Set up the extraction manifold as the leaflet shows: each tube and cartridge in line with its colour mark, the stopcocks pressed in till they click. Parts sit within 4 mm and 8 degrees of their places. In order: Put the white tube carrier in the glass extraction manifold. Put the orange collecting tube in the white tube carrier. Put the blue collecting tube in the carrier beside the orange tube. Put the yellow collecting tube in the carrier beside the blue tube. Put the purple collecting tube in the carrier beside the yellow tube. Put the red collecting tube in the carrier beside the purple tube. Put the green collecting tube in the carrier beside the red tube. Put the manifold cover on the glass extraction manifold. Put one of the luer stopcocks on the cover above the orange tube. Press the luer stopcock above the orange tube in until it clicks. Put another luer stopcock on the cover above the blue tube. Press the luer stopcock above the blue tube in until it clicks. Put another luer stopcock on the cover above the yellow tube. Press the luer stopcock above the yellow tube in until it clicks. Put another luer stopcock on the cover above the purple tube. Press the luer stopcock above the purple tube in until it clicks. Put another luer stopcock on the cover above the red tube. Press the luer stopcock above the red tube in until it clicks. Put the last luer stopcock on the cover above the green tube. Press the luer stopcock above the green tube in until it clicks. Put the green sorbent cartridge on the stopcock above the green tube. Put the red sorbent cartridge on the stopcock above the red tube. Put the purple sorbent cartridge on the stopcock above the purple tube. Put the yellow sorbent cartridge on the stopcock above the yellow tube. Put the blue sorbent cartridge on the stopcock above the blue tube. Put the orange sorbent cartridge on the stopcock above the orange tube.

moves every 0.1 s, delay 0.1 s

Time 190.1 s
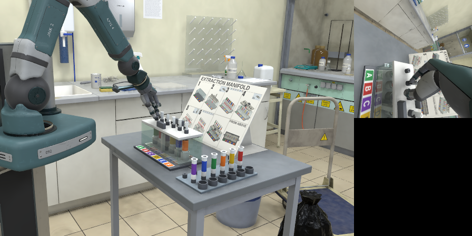C514 R485578568537593490525500597012t515528625i515566626m506544574e422463499

R500487502
R502487501
R505489500500501500500
R509494499500502500500
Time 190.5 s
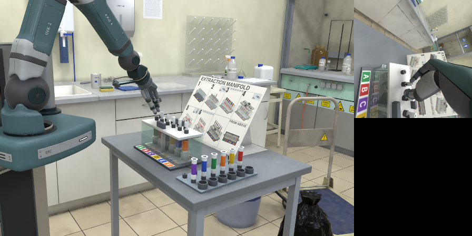C514 R485573569537593491526500597012t515528625i515566626m506544574e420462497

R511498498500502500500
R508502499
R503504500
R500504500
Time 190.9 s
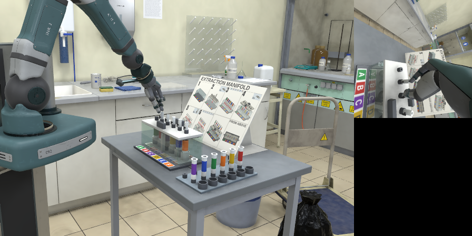C514 R488572569536593490528500596012t515528625i515566626m506544574e421462497

R500505499
hold
hold
hold
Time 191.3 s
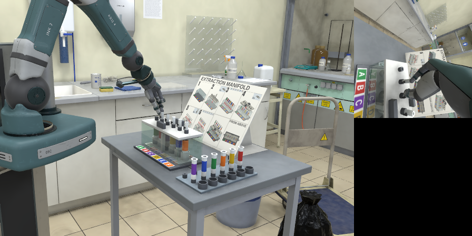C514 R488573569537593490528499596012t515528625i515565626m506544574e422463498

R503497505
R506494509
R507500511
R506508510
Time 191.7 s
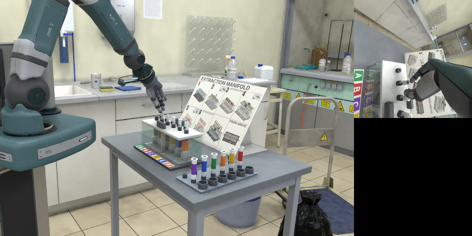C514 R490572571536593490527500596012t515528625i515565626m506544574e422463499

R504514507
R501515503500500500500
R497510500500499500500
R495504500
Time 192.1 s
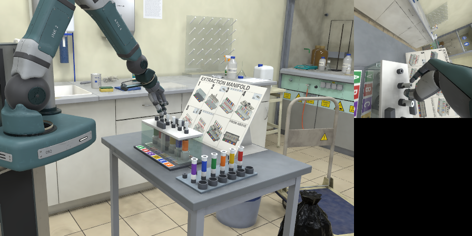C514 R491578573536593490527500596012t515528625i515566626m506544574e426465503

R494500500500499500500
R495500501
R496500502500499500500
R497500502
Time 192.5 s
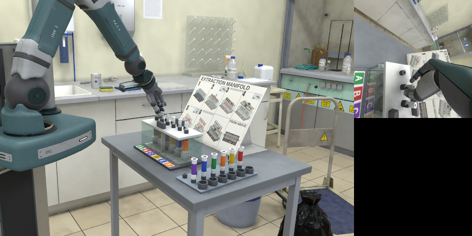C514 R489578574536593490526500597012t515528625i515566626m506544574e425465503

R498499501
hold
hold
hold
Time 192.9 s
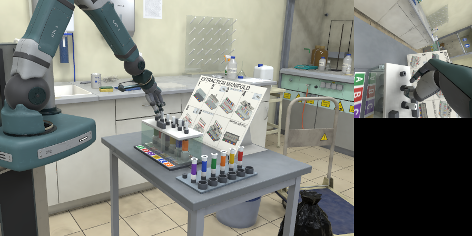C514 R489578574536593491525500597012t515528625i515566626m506544574e425465503

R500492500
R499484499
R495483495
R491488491
